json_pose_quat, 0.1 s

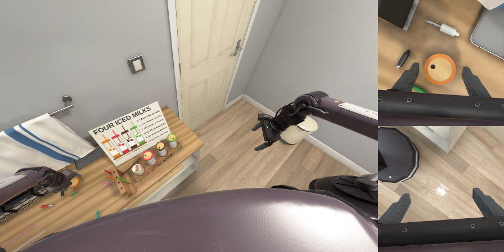R 387 -418 250, 9 25 -97, 94 -34 0, 110. L 405 635 37, 16 19 -97, 76 -65 0, 75. Base. Camera 127 -12 832, 57 -10 -82, -18 -98 0
{"right": {"position": [0.387, -0.418, 0.250], "rotation": [0.077, -0.813, -0.568, -0.107], "gripper": 0.110}, "left": {"position": [0.405, 0.635, 0.037], "rotation": [0.055, -0.901, -0.415, -0.116], "gripper": 0.075}, "base": [0.000, 0.000, 0.000]}

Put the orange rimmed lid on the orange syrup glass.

{"right": {"position": [0.386, -0.418, 0.250], "rotation": [0.077, -0.813, -0.567, -0.108]}, "left": {"position": [0.405, 0.635, 0.024], "rotation": [0.055, -0.900, -0.415, -0.117]}}
